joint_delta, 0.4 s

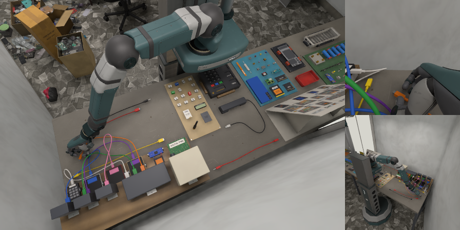R joints 79 76 76 -21 48, 230 -686 807, 51 -24 -83, -43 -90 0, 10, tips 17 29 106, 18 64 107, 7 44 74. Torso joints 740. Base. Camera 520 -355 1690, -33 18 -93, 40 92 3

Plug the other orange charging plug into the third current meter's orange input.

R500517476518479501t500500500i499501500m500500501 B500500500
